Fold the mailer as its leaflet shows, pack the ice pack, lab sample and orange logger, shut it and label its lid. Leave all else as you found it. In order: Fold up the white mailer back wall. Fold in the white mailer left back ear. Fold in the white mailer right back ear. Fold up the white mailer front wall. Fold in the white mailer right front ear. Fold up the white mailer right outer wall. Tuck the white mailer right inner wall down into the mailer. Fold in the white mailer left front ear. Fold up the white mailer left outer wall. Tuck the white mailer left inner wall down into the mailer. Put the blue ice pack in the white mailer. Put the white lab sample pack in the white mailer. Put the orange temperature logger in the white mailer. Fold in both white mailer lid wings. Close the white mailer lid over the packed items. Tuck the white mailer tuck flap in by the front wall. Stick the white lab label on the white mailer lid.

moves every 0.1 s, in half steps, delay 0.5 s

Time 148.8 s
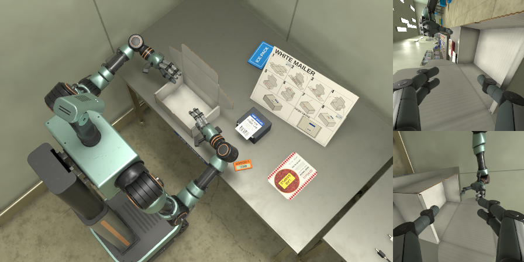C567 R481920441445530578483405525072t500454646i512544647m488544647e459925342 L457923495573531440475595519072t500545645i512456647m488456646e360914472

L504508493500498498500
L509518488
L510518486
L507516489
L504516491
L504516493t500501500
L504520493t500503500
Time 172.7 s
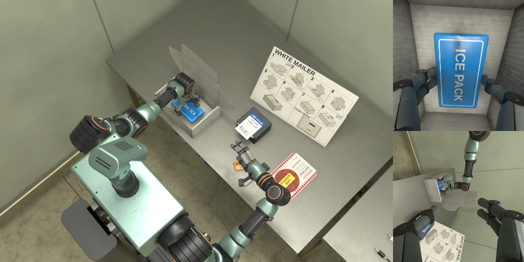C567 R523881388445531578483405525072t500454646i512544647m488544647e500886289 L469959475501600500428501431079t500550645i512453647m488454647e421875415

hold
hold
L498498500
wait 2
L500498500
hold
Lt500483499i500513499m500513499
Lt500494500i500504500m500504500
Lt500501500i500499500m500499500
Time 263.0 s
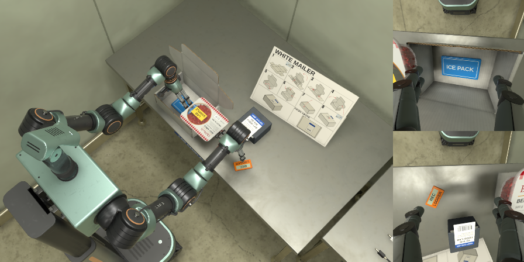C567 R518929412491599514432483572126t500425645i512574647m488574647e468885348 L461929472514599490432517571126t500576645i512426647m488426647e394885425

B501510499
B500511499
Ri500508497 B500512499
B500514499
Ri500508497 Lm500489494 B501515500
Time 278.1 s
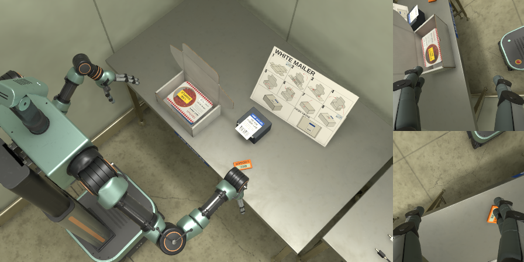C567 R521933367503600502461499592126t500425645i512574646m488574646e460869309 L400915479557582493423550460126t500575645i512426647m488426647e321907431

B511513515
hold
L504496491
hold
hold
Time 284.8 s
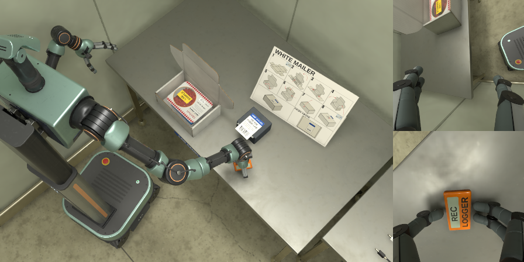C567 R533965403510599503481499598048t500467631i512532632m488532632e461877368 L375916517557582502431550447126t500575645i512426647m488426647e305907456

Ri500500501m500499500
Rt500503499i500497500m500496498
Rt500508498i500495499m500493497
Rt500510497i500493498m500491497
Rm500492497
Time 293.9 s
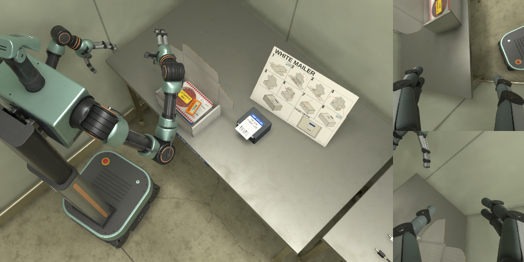C567 R441866504464538585531419550088t500447646i512551647m488552647e446895396 L375916517557582502431550447126t500575645i512426647m488426647e305907456

hold
R498500500
hold
R499500498
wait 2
B500499499
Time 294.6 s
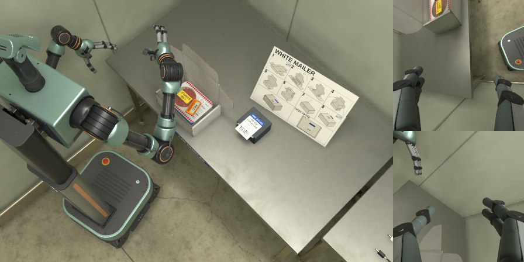C567 R440864505464534587536419547090t500446646i512553647m488553647e445896397 L375916517557582502431550447126t500575645i512426647m488426647e305907456

B502492492
B504478479
B506463465
B507451455
B508444448
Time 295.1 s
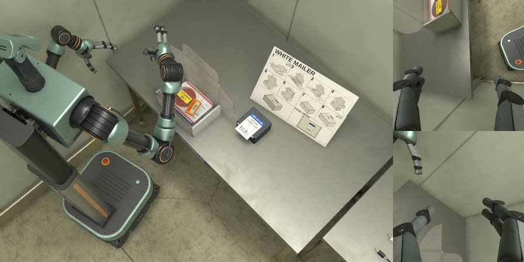C567 R440864505464534587536419547090t500446646i512553647m488553647e445896396 L375916517557582502431550447126t500575645i512426647m488426647e305907456

B507444447
B507451452
R483492504500500498500 B506460461
R484494506 B504474474
B501489488
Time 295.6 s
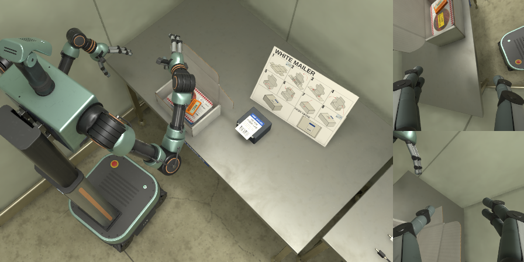C567 R461864491472535590540419544090t500446646i512553647m488553647e457895381 L397916508558582497427550454126t500575645i512426647m488426647e324907453

hold
hold
hold
hold
hold
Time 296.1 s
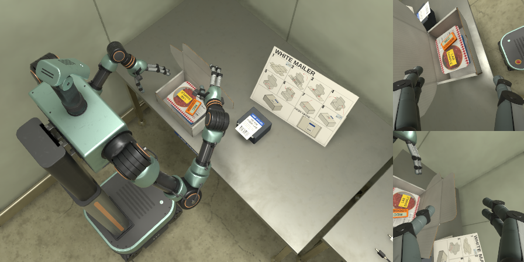C567 R496864457487534593546419536090t500446646i512553647m488553647e472896353 L436916485556582488420549467126t500575645i512426647m488426647e352907446

hold
hold
hold
hold
R492534531507500487500 L498500516481480501500t500496500i500503500m500503499
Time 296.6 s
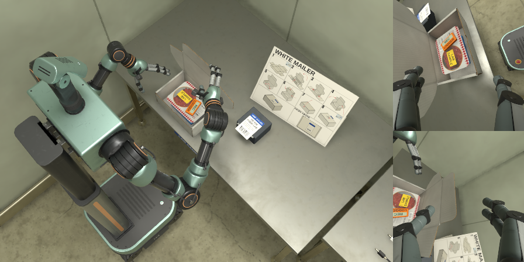C567 R495864458488535593546419536090t500446646i512553647m488553647e472896352 L435916486556582487420550467126t500575645i512426647m488426647e352907445

R486572563516500475500 L498504533462458503500t500487500i500512500m500511499
R480588582518498469500 L494504548454448503500i500512500m500511499
R478584579518500469500 L491504551452448502500t500490500i500511500m500511500
R484554548511500480500 L492502549452448502500t500493500i500510500m500511500
R495520513 L492500548452448502500t500494500i500504500m500505500
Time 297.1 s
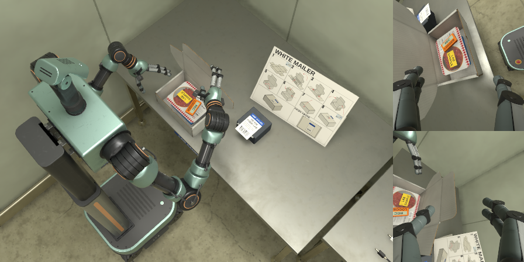C567 R495864458488534593546419536090t500446646i512553647m488553647e472896352 L436916486556582487420550467126t500575645i512426647m488426647e353907445

L495498546452448502500t500495500i500504500m500505500
L495498544452450502500t500503500
L492500548452448502500t500495501i500509500m500510500
L492500549454448503500t500497500i500502500m500501500
L492498548454450503500t500492500i500504500m500504500
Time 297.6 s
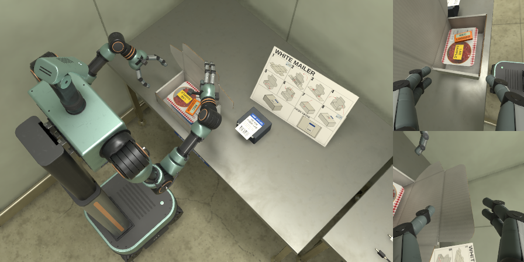C567 R492883476493523597526407524090t500446646i512553647m488553647e444905370 L435917498560578481444523420101t500560646i512442647m488442647e340904467

L495498544458454502500t500500499i500498500m500496500
L499498529475468502500m500497500
L500498510489484501500
hold
L499498498500500500500
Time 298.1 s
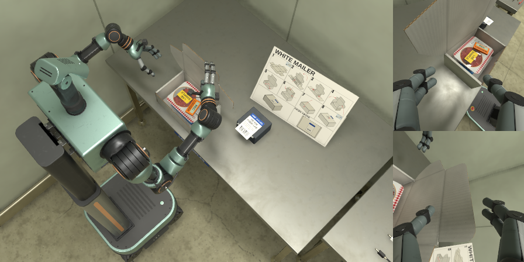C567 R492884475494523597526406524090t500446646i512553647m488553647e444905370 L434917511568570478489481403087t500555646i512449647m488451647e330896481

hold
hold
R499500498
hold
L501498496
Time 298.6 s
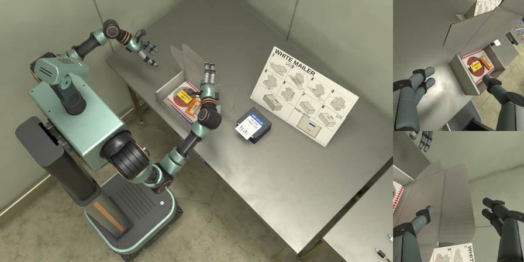C567 R492883475494523597526406524090t500446646i512553647m488553647e444905370 L433917518572567481513460409090t500554645i512448647m488447647e327893485

L503498497
L503498497
hold
hold
R521506516
R538518528502500499500
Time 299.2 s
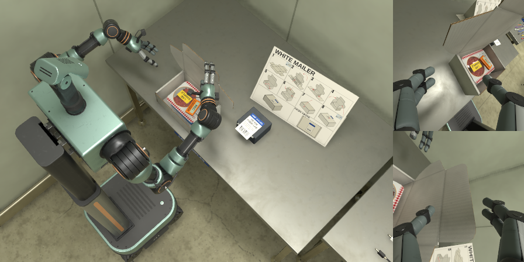C567 R492884475494523597526406524090t500446646i512553647m488553647e444905370 L433917518571567481513460409090t500554645i512448647m488447647e327893485

R532530522
R513538507503502497500
R496530493514502487500
R483520485525498473500
R480514481533496465500
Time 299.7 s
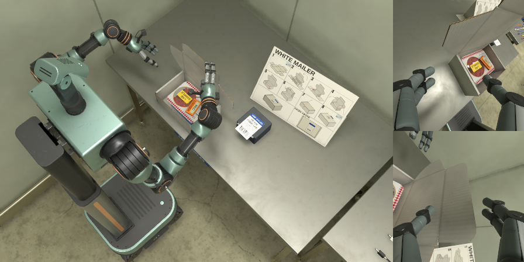C567 R494884477494523597526406524090t500446646i512553647m488553647e445905371 L433917518572567481513460409090t500554645i512448647m488447647e328894485

R483514479539496460500t500500499i500498500
R484524482539494458500i500497500
R487532484537490458500i500496500
R489544485535488459500i500494500
R489556485530488462500i500496501
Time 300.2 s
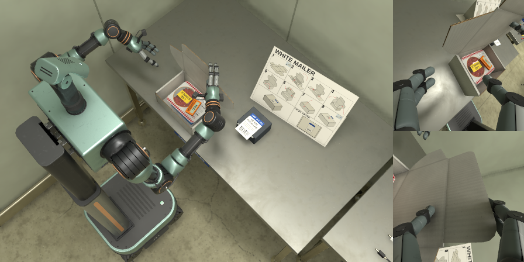C567 R497892479495513599515402514091t500446646i512555647m488553647e443906369 L434917518571567481513460409090t500554645i512448647m488447647e328894485

R493560488524490471500t500503501i500494501m500495501
R496556491512494484500t500507501i500492501m500492501
R499548496503498497500t500509501i500491501m500492501
R499546498500500502500
R500536500497500503500t500493499i500497500m500503499
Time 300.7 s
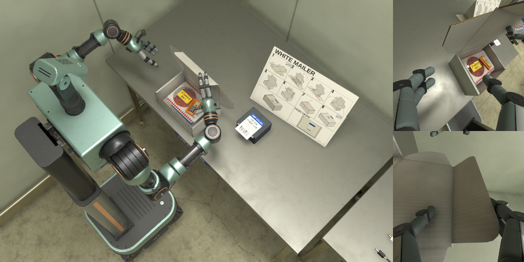C567 R492898475487483598480404481093t500447645i512558646m488555646e441906364 L433917518572567481513460409090t500554645i512448647m488447647e328894485

R500518500m500504499
R504498491500500500500m500503499
R513474472503498497500
R523466450i500496500m500499500
R530476429503498497500i500495501
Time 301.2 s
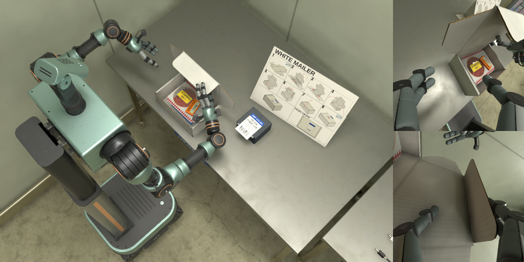C567 R491912473481476595469410471080t500455646i512554647m488550647e445906366 L434917518571567481513460409090t500554645i512448647m488447647e328894485

R538490415m500499501
R543500403i500495501
R542506407497502512500
R535510424488508532500i500501500
R524508446482512547500
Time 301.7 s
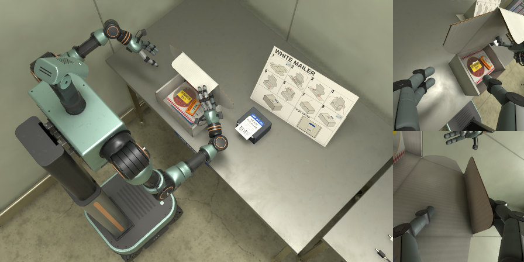C567 R494910468480476595468410471092t500446645i512555646m488554646e447905362 L434917518572567481513460409090t500554645i512448647m488447647e328894485

R513506464480514555500
R505504479480516555500
R504504484480516557500
R503502488480516557500
R502502490480516557500
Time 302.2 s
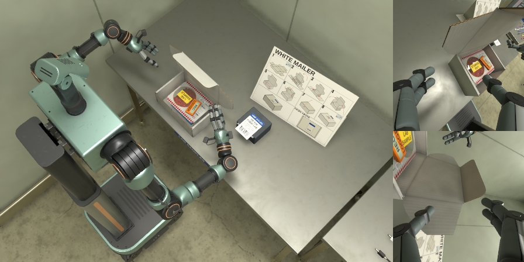C567 R504911445485478596477406475090t500446645i512551647m488554647e453902342 L434917518571567481513460409090t500554645i512448647m488447647e328894485

R500500490480516555500
R500498492481514551500
R501498496484512546500
R501500496484512546500
R501500496483512543500
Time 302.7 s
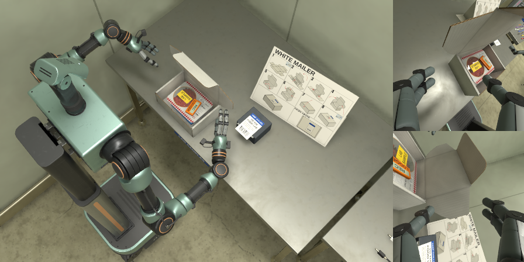C567 R507913439506495600527404494090t500446645i512552647m488553647e447898328 L434917518571567481513460409090t500554645i512448647m488447647e328894485

R501500496483512545500
R501500496484512548500
R501500496482514549500
R500500498481514551500
R500500498480516557500
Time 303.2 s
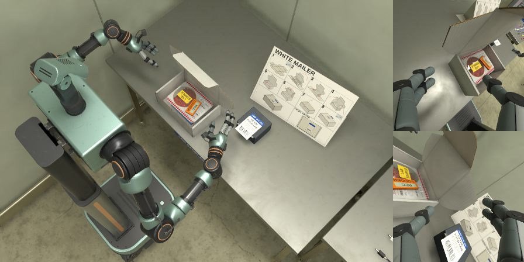C567 R508914438516517597567426502090t500446645i512552647m488553647e447895321 L434917518571567481513460409090t500554645i512448647m488447647e328894485

R500500498477516558500
R500500498477516558500
R500500498479516559500
R502500499479516559500
R502500499478514554500
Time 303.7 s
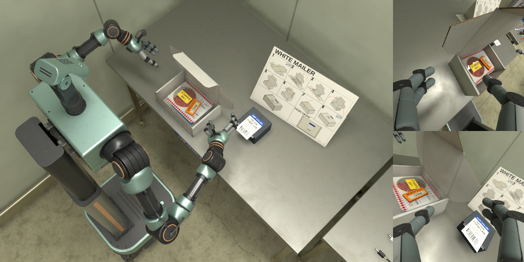C567 R509915437515540590593462502090t500446645i512552647m488553647e453893320 L434917518571567481513460409090t500554645i512448647m488447647e328894485

R500502500479514550500
R500500500487510536500
R498500500494504517500
R499498498499500506500
hold
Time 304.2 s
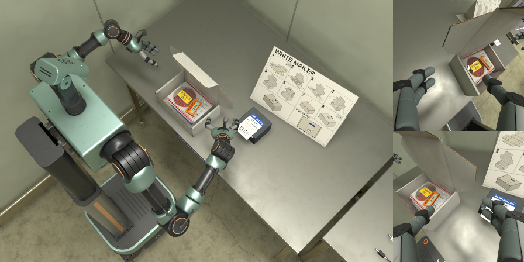C567 R509916437499561579598515490090t500446645i512552647m488553647e462893328 L434917518571567481513460409090t500554645i512448647m488447647e328894485

R499498498
hold
R500498502 L502498500
R519498523500496498500 L523498516500504498500
R541500549500490498500 L551498533500510498500
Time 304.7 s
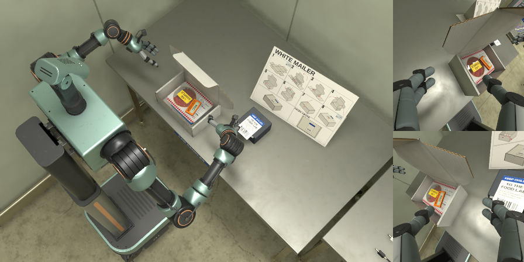C567 R509917437486567573589540480090t500446645i512552647m488553647e467894334 L434917518571567481513460409090t500554645i512448647m488447647e328894485

R545500569500490498500 L572500543500510498500
R534500577 L575500537500506500500
R513496571500502500500 L568496515500500500500
R491494562500508500500 L558494490502492500500
R475494549500518498500 L547496470502480500500
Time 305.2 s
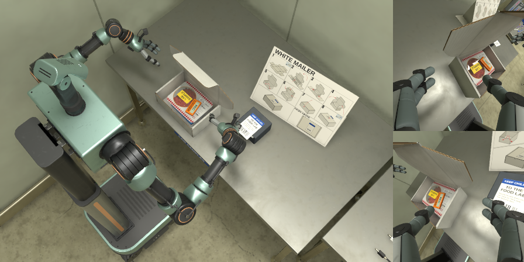C567 R512917440485567573590539482090t500446645i512552647m488553647e468895338 L437917520572567479511460409090t500554645i512448647m488447647e331895485

R467496543500528498500 L542496463500470498500
R468498527499538504500 L527496466496462499500
R472496512500546510500 L511496472489454501500
R474492496500554516500 L496492474483446502500
R475490484500556523500 L482490475477446500500
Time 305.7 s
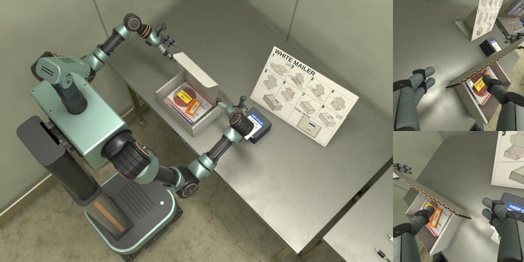C567 R517917459485567573590540482090t500446645i512552647m488553647e469898363 L456917525572567479511460409090t500554645i512448647m488447647e356897485

R474488481502552532500m500498500 L480488474469448500500
R473488485505548538500m500497500 L482488475461452499500m500503500
R475490492505538547500 L490490475453462497500
R476490498507528555500m500497500 L496490476446472495500m500503500
R481490501515514557500m500497500 L501490480443486490500
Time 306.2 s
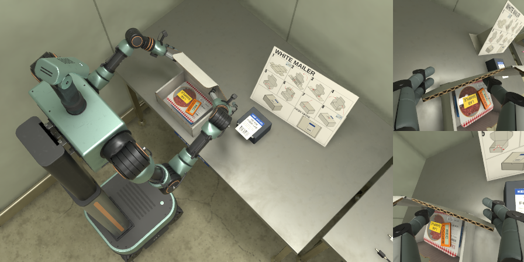C567 R510916463510568573571547447091t500446645i512552647m488555647e452904369 L460916517574567504547452425091t500554645i512448647m488445646e361904467

R483492504523504557500t500500501 L502492482440496483500
R484494496530488545500m500496500 L496494484451512471500
R486492488538474530500 L486494488466526463500m500504501
R490494481548470524500 L480494491474530456500
R495494480552474523500m500496501 L481494495475528451500m500504501
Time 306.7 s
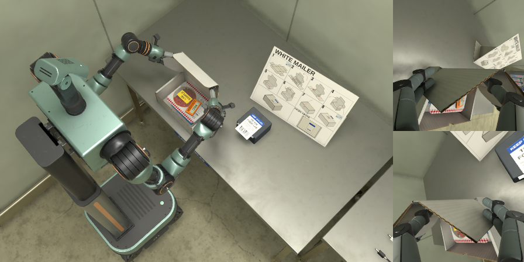C567 R504913461507568573524570433091t500446645i512552647m488555646e445905369 L457914511574567502565430471090t500554645i512448647m488446646e359905460

R502498482549480529500 L483498502469520451500
R508500485545484536500 L485500509462514455500
R512498495526490546500 L495498513452510476500
R516498504505490555500 L506498516446510501500m500503500
R516500512484492556500 L513500514447508522500
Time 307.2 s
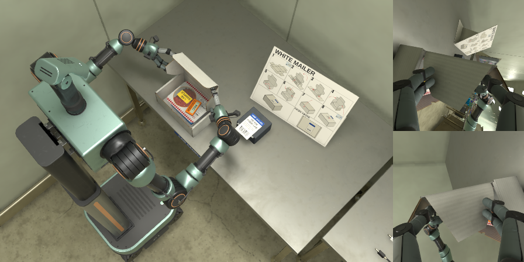C567 R500912459473538588506592462090t500446646i512552647m488553646e458902354 L455912508586538466537408492090t500554645i512448647m488446647e346902474

R514500518467494549500 L518502511452506535500
R505498522455494532500 L522498503470506546500
R496492526447494514500m500499500 L528492497488506555500m500501500
R485488525449494489500 L526488486513506549500
R478486521461494466500 L520486478536506536500m500500501
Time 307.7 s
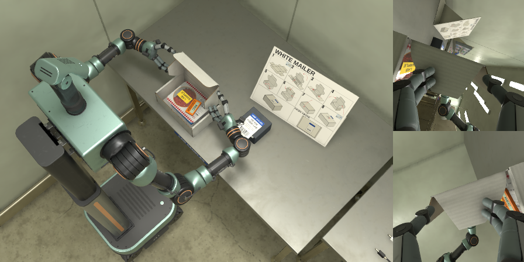C567 R503912458456501590469594483089t500446646i512552647m488552647e465900357 L454912511586501450519406530089t500554645i512448647m488448647e350900480

R483488512477494468500t500500499 L511488480534506521500
R491492504491498485500m500499500 L502492490515502508500m500501500
Rt500501499m500499500 Lm500502500
hold
L499498498500500498500t500499500
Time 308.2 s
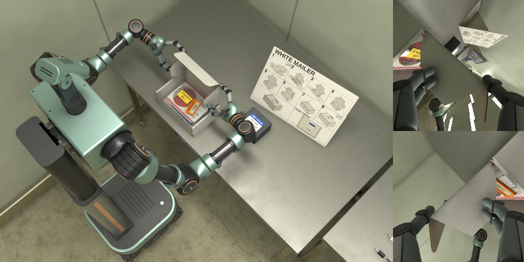C567 R503912464451533581460574446090t500445646i512552647m488552647e470897366 L461912510577532445557426537089t500555645i512448647m488448647e359897485

R489502493508500494500t500500501 L489502493508500492500m500502500
R477506484517500482500 L477506484517500482500
R471508476522500477500 L471508476522500477500m500502500
R469510474525500475500 L471510474523500475500
R473514477525500475500 L473514475523498475500
R475516477524500477500 L477516478523498475500
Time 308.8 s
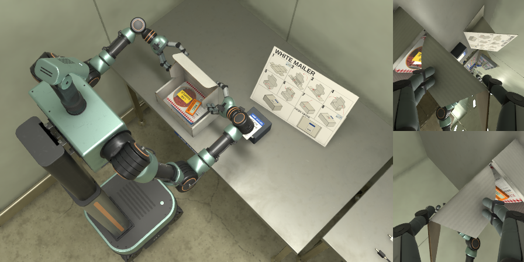C567 R502911465454544577469573440089t500446645i512552647m488553646e468897369 L461911509574543448562426527090t500554645i512448647m488446647e362898483

R477518478524502477500 L477518478523500475500
R476520480523502475500m500500501 L477520478523500475500m500501500
R478522480523500475500t500500499 L479522478523500475500t500500501
R480524481525500475500 L480522481522500477500
R486518488516500484500 L487516486515500483500
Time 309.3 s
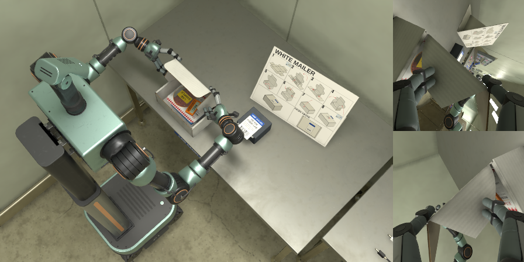C567 R496914460461537584486588455090t500446646i512552647m488553646e460902358 L455914504582536456546412512089t500554645i512448647m488447647e349902476

R493506494508500494500m500499500
L499500498
Lt500499499m500500501
R498498500 Lm500500501
Rt500501501
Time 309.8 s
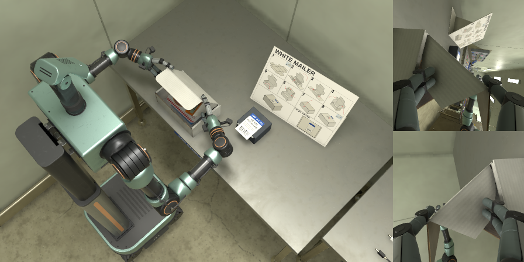C567 R490919455469526592507597475090t500446645i512552647m488553647e450904347 L450919499589525463524403492090t500555646i512448647m488448647e338903467

Lm500500499
R498496500 Lm500500499
Rm500498499
hold
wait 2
R517494480 L498498500513506505500t500500501
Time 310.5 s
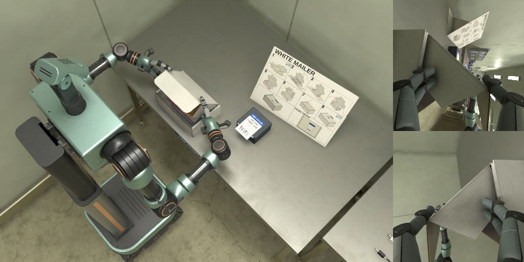C567 R489920455470524592510597478091t500446646i512552647m488554647e449904346 L449920498590524463521403490089t500554645i512448647m488447647e337903466

R537490460m500497501 L496498501527514515500m500500501
R541482452501498494500 L496496501531516518500
R536476455504494484500m500500501 L494498500531514518500
R518472469510488467500 L494498500522508512500t500499500
R502470484514482452500m500502500 L494498500513504505500
R494470492516478444500 L494498500507502504500
R493474494516476444500 L496498499505502503500
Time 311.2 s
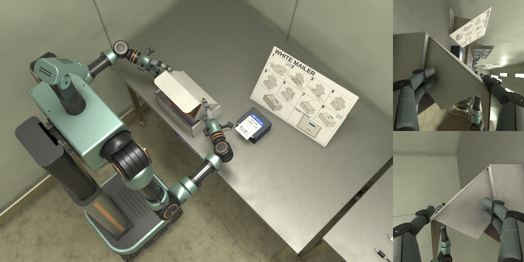C567 R493919451470524592510597478089t500446646i512552647m488552646e453902342 L448920499587531461525405480090t500555646i512448647m488447646e338903468

R494476492516476444500 L498498500506500501500t500498500
R494478492516476444500 L496498499
R492480492514476444500 L496500499504500501500t500498500
R491480494514478444500 L496500499504502501500
R491478494516478444500 L496498499504502501500t500497500
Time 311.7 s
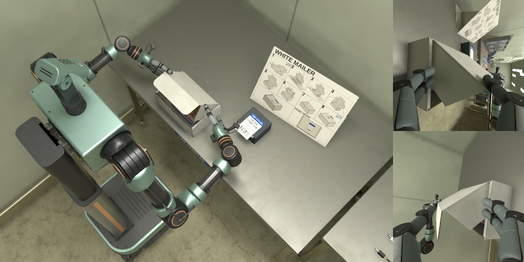C567 R498912444467527590544589490089t500446646i512552647m488553647e460897335 L447921499580546462532413462091t500555646i512448647m488447647e340903470

R491480494516476444500 L496498499504500501500
R491480494515476446500 L498498500504500499500
R489480493515478446500
R488480491514478446500 L496500499502500500500t500497500
R484480490514478446500 L494500499504500501500
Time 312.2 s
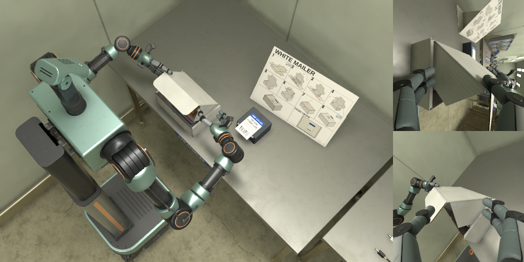C567 R496907442463534587583554514090t500446646i512552647m488553647e464895333 L447921499579549463533415458091t500555646i512448647m488447647e340903470

R478480490515478448500 L494500499504502499500
R468482494514480452500 L496500499505502497500
R453490521507488473500 L496500499
R440496549502496490500 L494500499503502497500
R441500564
